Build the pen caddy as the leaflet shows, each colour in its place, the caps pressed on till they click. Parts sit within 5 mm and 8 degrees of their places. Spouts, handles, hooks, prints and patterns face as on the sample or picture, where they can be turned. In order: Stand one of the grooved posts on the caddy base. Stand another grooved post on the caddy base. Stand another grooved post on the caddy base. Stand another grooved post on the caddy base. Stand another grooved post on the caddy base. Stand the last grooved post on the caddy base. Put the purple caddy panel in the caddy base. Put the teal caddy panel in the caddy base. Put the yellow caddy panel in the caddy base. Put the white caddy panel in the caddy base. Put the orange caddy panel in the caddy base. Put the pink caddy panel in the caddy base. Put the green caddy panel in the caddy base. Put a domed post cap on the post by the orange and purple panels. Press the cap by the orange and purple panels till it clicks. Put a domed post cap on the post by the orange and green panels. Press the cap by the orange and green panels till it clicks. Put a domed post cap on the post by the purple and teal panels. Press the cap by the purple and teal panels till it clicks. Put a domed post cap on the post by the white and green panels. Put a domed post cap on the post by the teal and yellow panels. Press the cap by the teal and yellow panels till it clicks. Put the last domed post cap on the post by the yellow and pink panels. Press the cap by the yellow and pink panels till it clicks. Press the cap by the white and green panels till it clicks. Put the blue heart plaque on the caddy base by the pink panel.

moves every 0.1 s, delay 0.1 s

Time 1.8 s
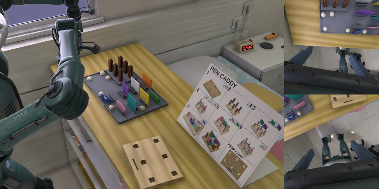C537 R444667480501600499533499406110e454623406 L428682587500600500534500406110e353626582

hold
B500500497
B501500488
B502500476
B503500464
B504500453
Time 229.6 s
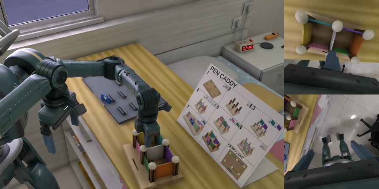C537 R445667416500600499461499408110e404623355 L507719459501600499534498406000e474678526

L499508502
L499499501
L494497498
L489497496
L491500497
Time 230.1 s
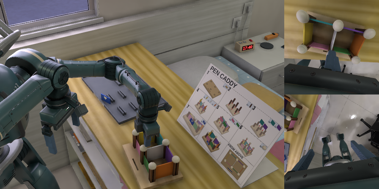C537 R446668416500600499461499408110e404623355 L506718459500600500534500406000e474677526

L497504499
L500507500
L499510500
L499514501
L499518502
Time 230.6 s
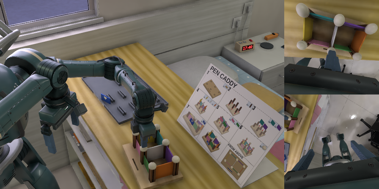C537 R446667416500600499461499408110e404623355 L504718458501600499534499406000e474678526

L499519502
hold
hold
L500509502
L501501502
L501498500
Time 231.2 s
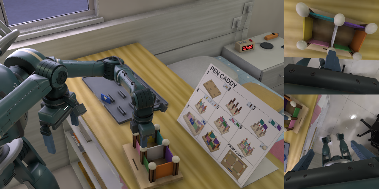C537 R445667416500600499461499408110e404623355 L503718458501600499534499406000e474678527

L500498500500500501534
L500498500500500500500
hold
hold
hold
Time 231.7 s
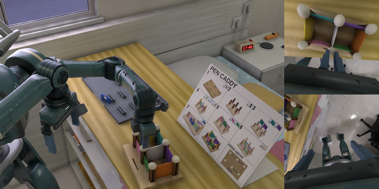C537 R446667416500600499461499408110e404623355 L504718459500600500534500406018e474678526

hold
L500501500
L499506500
L499511500
L499512500
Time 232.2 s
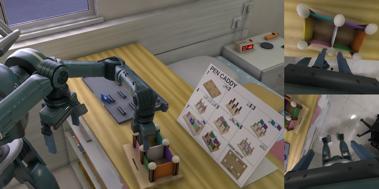C537 R446667416500600499461499408110e404623355 L504719458500600500534500406034e474678526

L499510500
L500505500
hold
hold
L500500500500500500496
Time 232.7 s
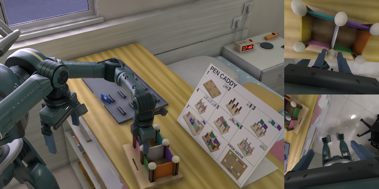C537 R446667416500600499461499408110e404623355 L504723458500600500534500406034e474680527

hold
L500500500500500500496
hold
L500500500500500500496
hold
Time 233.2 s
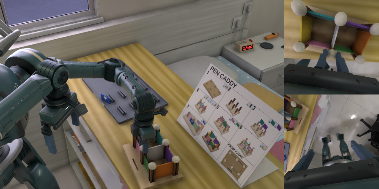C537 R446667416500600499461499408110e404623355 L504723458500600500534500406026e474680526

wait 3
L500499500
hold
L500499500
hold
hold
L500498500
L500496500
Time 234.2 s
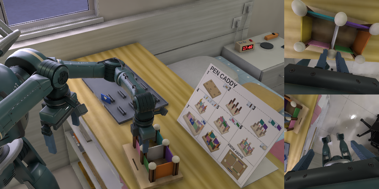C537 R446667416500600499461499408110e404623355 L504722458500600500534500406026e474680526

hold
hold
hold
L500502500
L500505500
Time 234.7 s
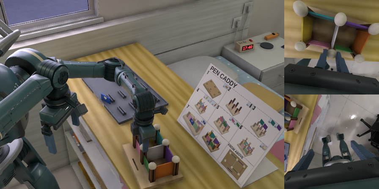C537 R446667416500600499461499408110e404623355 L504721458500600500534500406026e474679526

L500506500
L500505500
hold
L500504500
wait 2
L500503500500500500510
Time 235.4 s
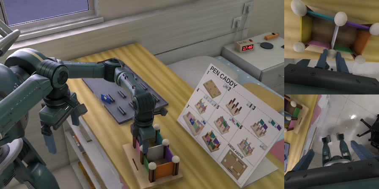C537 R446667416500600499461499408110e404623355 L504723458501600500534500406026e474680526

L500500500500500500508e500496502
L500490500
L500480500
L500485500
hold
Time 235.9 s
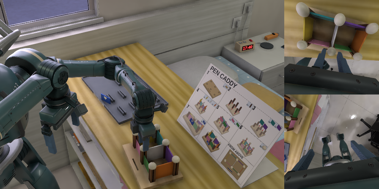C537 R446667416500600499461499408110e404623355 L503718458501600500534500406034e474677526

hold
L500500500500500500466
hold
hold
hold
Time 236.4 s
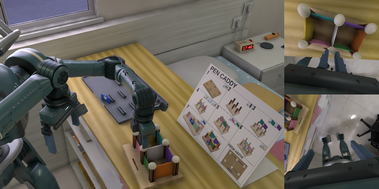C537 R446667416500600499461499408110e404623355 L503717458501600500534500406014e474677526

hold
hold
L500501500
L500503500
L500506500
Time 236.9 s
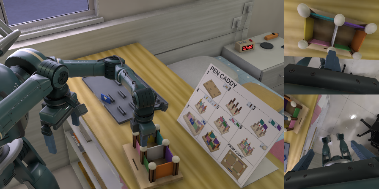C537 R446667416500600499461499408110e404623355 L503718458501600500534500406000e474677526

L500508500
L499510501
L499514501
L499518501
L499519502
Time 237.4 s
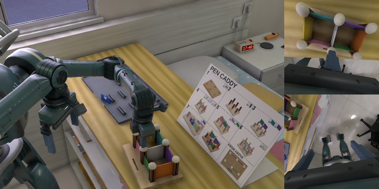C537 R445667416500600499461499408110e404623355 L503718458502600499534498406000e474678527

L499519502
hold
hold
L500509502
L500499502
L499488504
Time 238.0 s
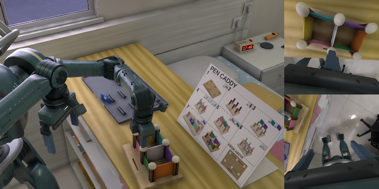C537 R445667416500600499461499408110e404623355 L503718458502600499534499406000e474678527

L496479509500502500520
L489483524500507500500
L484495537500513501500
L481504545500515501500
L480506546500515500500
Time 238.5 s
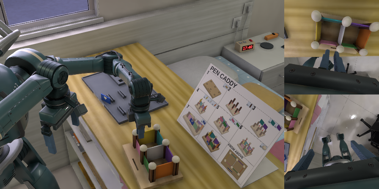C537 R446667416500600499461499408110e404623355 L499713468500600500524500403019e471676536

L479507546500515500500
L479507546500515500500
L480508546501515500500
L480508546501515501500
L480507546500515501500
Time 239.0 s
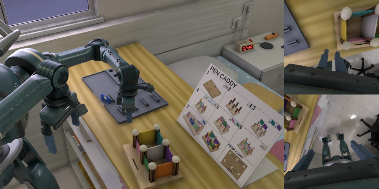C537 R446667416500600499461499408110e404623355 L489716494501600500496500400020e455673560

L480507546500515500500
L480507546500515500500
L480507546501514500500
L479508546501515500500e450479518
L479508546500515501500
